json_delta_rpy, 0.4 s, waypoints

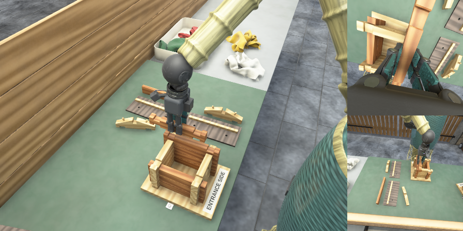R 589 -3 224, 1 -1 -100, 18 -98 1, 23. Base. Camera 231 499 880, 42 -57 -70, -81 -59 -1

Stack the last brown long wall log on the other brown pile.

{"arm": {"position": {"x": -62.1, "y": 92.8, "z": -13.8}, "rotation": {"roll": 0.4, "pitch": 0.1, "yaw": 0.0}, "grip": 0.00}, "base": {"forward": 0.2, "left": 0.0, "turn_left": 0.0}}
